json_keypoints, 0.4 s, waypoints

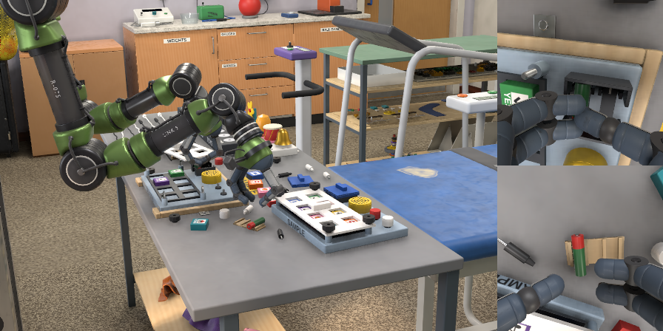R 490 -393 855, 0 0 -100, -54 84 0, 24, tips 0 -22 130, 12 20 130, -12 20 131. L 452 -23 842, -21 0 -98, 98 1 -21, 0, tips 0 4 130, 12 -4 130, -12 -4 131. Base. Camera 69 -1721 1387, 28 91 -30, 95 -30 -3
{"right": {"points": [490.5, -392.5, 974.8, 502.3, -411.6, 854.8, 478.3, -374.4, 854.7], "thumb": [0.0, -21.6, 129.5], "index": [11.5, 19.8, 130.4], "middle": [-11.5, 19.8, 130.7]}, "left": {"points": [476.6, -22.6, 959.9, 461.7, -22.4, 840.4, 442.1, -22.7, 844.5], "thumb": [0.0, 4.5, 129.7], "index": [11.5, -4.4, 130.5], "middle": [-11.5, -3.9, 130.9]}, "base": [0.0, 0.0, 0.000]}

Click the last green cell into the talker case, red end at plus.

{"right": {"points": [489.0, -394.1, 953.6, 501.0, -413.4, 833.7, 476.7, -375.9, 833.6], "thumb": [0.0, -21.4, 130.0], "index": [11.5, 19.9, 130.3], "middle": [-11.5, 19.9, 130.6]}, "left": {"points": [476.3, -21.5, 969.2, 467.3, -21.2, 848.4, 435.8, -21.8, 855.1], "thumb": [0.0, 15.4, 129.4], "index": [11.5, -14.6, 130.4], "middle": [-11.5, -14.2, 130.7]}, "base": [-0.1, 0.1, 0.000]}
